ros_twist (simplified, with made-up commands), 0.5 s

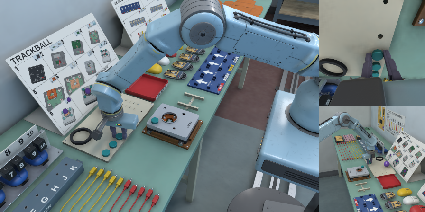R 628 256 23, 0 -1 -100, -97 -26 0, 24. Camera 218 753 680, 34 -68 -65, -90 -44 0

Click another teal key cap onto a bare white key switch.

twist: {linear: {x: -0.023, y: -0.014, z: 0.055}, angular: {x: 0.00, y: 0.00, z: 0.00}}
gripper: {position: 0.017}
